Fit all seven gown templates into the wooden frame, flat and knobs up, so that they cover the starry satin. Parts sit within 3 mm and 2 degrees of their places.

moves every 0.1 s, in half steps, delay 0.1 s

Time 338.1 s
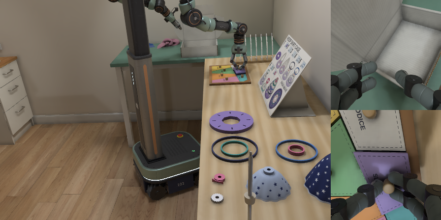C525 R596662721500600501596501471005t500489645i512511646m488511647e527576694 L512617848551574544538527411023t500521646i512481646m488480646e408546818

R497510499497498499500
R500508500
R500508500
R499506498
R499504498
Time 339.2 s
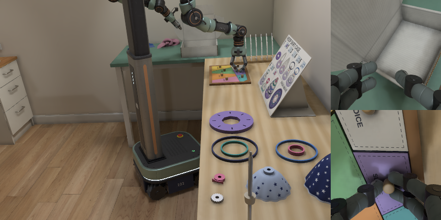C525 R596665721500600499596500472006t500488646i512512647m488512647e528576695 L512617848551574544538527411023t500521646i512481646m488480646e408546818

hold
hold
Rt500501500i500499500m500498500
Rt500501500i500501500m500501500
Rt500498500i500502500m500502500
Rt500497500i500503500m500503500
Rt500496500i500504500m500504500
Ri500503500
Rt500497500i500501500m500501500
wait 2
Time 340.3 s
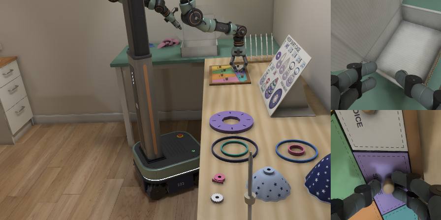C525 R596665721500600499596500472014t500484645i512515647m488516647e528576695 L512617848551574544538527411023t500521646i512481646m488480646e408546818

hold
R499482498t500494500i500504500m500504500
R497462499503502497500t500493500
R485450495512512485500t500496500i500504500m500504500
R471446489520522474500
R458438483530530466500t500501500
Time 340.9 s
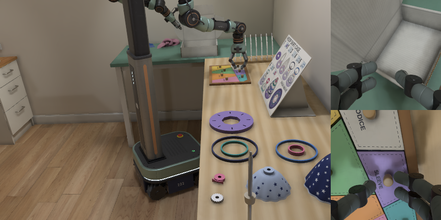C525 R594658721507600504594495467024t500478646i512519647m488519647e516578689 L512617848551574544538527411023t500521646i512481646m488480646e408546818

R451428482539536460500
R446422481545538460500
R444416482547540464500
R447414483544538474500
R448416485542536481500
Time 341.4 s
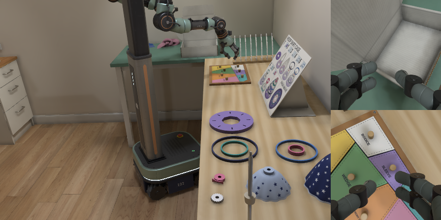C525 R582638717543585529574485434024t500479645i512520647m488520647e482571671 L512617847551574544538527411023t500521646i512481646m488480646e408546818

R457430486534530488500
R466446489527522492500
R481466494518512496500
hold
hold
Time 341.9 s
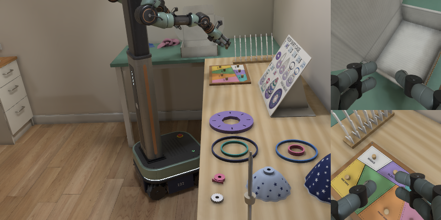C525 R573623715557573538558496419024t500479645i512520647m488520647e469562663 L512617848551574544538527411023t500521646i512481646m488480646e408546818

hold
hold
hold
hold
R502502499
R502502499
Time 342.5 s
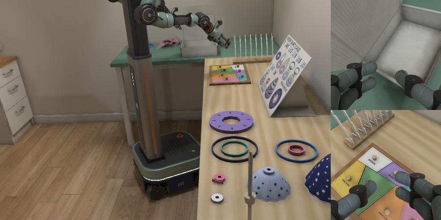C525 R573624715557573538558497419024t500479645i512520647m488520647e469563663 L512617848551574544538527411023t500521646i512481646m488480646e408546818

hold
hold
hold
hold
hold
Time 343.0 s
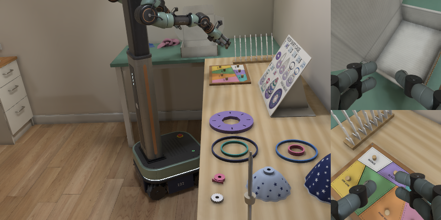C525 R574624715557573538558497419024t500479645i512520647m488520647e469563663 L512617848551574544538527411023t500521646i512481646m488480646e408546818

hold
hold
hold
hold
hold
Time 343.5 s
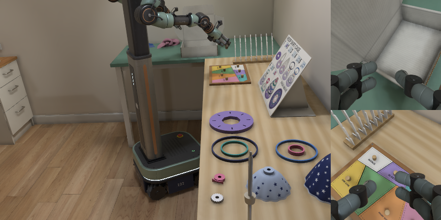C525 R574624715557573538558497419024t500479645i512520647m488520647e469563663 L512617848551574544538527411023t500521646i512481646m488480646e408546818

done
